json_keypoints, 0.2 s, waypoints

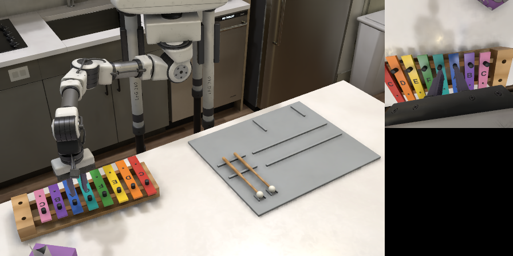R 741 -353 121, 0 -1 -100, 38 -92 1, 26. Base. Camera 1741 -162 1041, -80 12 -59, 15 99 0
{"arm": {"points": [741.4, -352.7, 240.5, 732.5, -332.1, 120.4, 750.1, -374.8, 120.6]}, "base": [0.0, 0.0, 0.000]}

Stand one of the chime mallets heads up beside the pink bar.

{"arm": {"points": [738.6, -324.4, 245.5, 725.5, -300.7, 125.6, 754.1, -345.5, 125.4]}, "base": [-0.1, 0.2, 0.000]}
